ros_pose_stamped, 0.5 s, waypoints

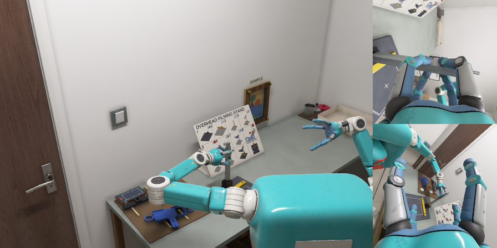R 391 -106 405, -28 96 -7, 96 28 1, 126, tips 0 -73 123, 72 0 123, 0 72 123, -72 0 123. L 550 251 215, 63 -74 -24, 66 33 68, 24, tips 0 18 122, 19 0 122, 0 -20 122, -20 0 123. Base. Camera -1064 450 1253, 88 0 -47, -1 -100 -3
right_pose: {position: {x: 0.3911, y: -0.1058, z: 0.4045}, orientation: {x: -0.435, y: -0.587, z: -0.411, w: 0.545}}
right_gripper: {position: 0.1261}
right_thumb: {thumb_x: 0.0000, thumb_y: -0.0725, thumb_z: 0.1232}
right_index: {index_x: 0.0724, index_y: 0.0000, index_z: 0.1233}
right_middle: {middle_x: 0.0000, middle_y: 0.0724, middle_z: 0.1233}
right_ring: {ring_x: -0.0724, ring_y: 0.0000, ring_z: 0.1233}
left_pose: {position: {x: 0.5503, y: 0.2508, z: 0.2151}, orientation: {x: 0.579, y: 0.536, z: -0.028, w: 0.614}}
left_gripper: {position: 0.0241}
left_thumb: {thumb_x: 0.0000, thumb_y: 0.0176, thumb_z: 0.1219}
left_index: {index_x: 0.0189, index_y: 0.0000, index_z: 0.1223}
left_middle: {middle_x: 0.0000, middle_y: -0.0199, middle_z: 0.1225}
left_ring: {ring_x: -0.0196, ring_y: 0.0000, ring_z: 0.1228}
base: {forward: 0.0000, left: 0.0000, turn_left: 0.000}

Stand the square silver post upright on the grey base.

right_pose: {position: {x: 0.3909, y: -0.1058, z: 0.4046}, orientation: {x: -0.435, y: -0.588, z: -0.411, w: 0.544}}
left_pose: {position: {x: 0.5498, y: 0.2505, z: 0.2046}, orientation: {x: 0.579, y: 0.535, z: -0.029, w: 0.615}}
left_gripper: {position: 0.0093}
left_thumb: {thumb_x: 0.0000, thumb_y: -0.0134, thumb_z: 0.0989}
left_index: {index_x: -0.0231, index_y: 0.0000, index_z: 0.0829}
left_middle: {middle_x: -0.0010, middle_y: 0.0231, middle_z: 0.0835}
left_ring: {ring_x: 0.0241, ring_y: 0.0000, ring_z: 0.0816}
base: {forward: -0.0001, left: 0.0000, turn_left: 0.000}
